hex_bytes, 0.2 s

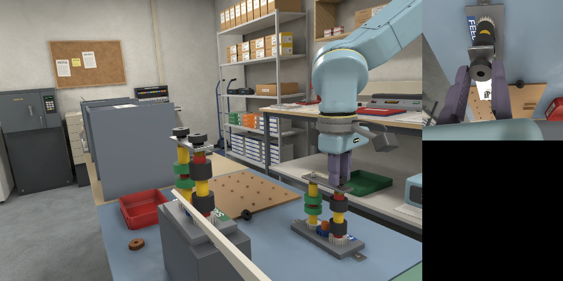R 216 197 492, -1 100 0, -81 0 -59, 26. Camera 344, -2 22 98, 100 8 0

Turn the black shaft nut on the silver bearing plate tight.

7BF7F28018127F8D31C75
